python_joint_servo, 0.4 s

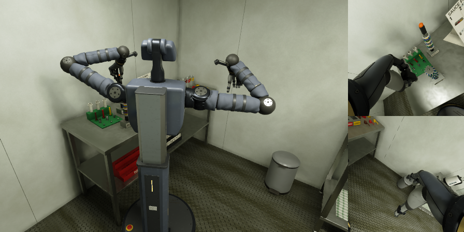R joints 114 99 -69 134 -96 107 -123, 330 -429 1179, 0 0 -100, 87 -50 0, 96, tips 15 -12 123, 21 106 124, 4 106 125, -13 107 122, -28 104 102. L joints 155 67 -115 137 98 -115 111, 343 322 1193, 0 -1 -100, -59 -81 1, 20, tips 15 -29 124, 24 -64 125, 7 -65 125, -10 -43 56, -22 -42 51. Torso joints 702. Base. Camera -953 -187 1613, 88 9 -46, 11 -99 2
right.servo_j([1.986, 1.725, -1.210, 2.335, -1.672, 1.871, -2.141])
right.gripper.move(0.096)
right.move_thumb(0.015, -0.012, 0.123)
right.move_index(0.021, 0.106, 0.124)
right.move_middle(0.004, 0.106, 0.125)
right.move_ring(-0.013, 0.107, 0.122)
right.move_little(-0.028, 0.104, 0.102)
left.servo_j([2.707, 1.174, -2.004, 2.383, 1.708, -2.003, 1.932])
left.gripper.move(0.020)
left.move_thumb(0.015, -0.029, 0.124)
left.move_index(0.024, -0.064, 0.125)
left.move_middle(0.007, -0.065, 0.125)
left.move_ring(-0.010, -0.043, 0.056)
left.move_little(-0.022, -0.042, 0.051)
torso.move(0.702)
base.move(0.000, 0.000, 0.000)

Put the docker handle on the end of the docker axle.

right.servo_j([1.984, 1.729, -1.213, 2.338, -1.673, 1.867, -2.141])
left.servo_j([2.561, 1.179, -2.109, 2.378, 1.518, -1.916, 2.011])
left.gripper.move(0.005)
left.move_thumb(0.018, -0.057, 0.113)
left.move_index(0.022, -0.050, 0.120)
left.move_middle(0.006, -0.052, 0.119)
left.move_little(-0.021, -0.041, 0.052)
torso.move(0.704)
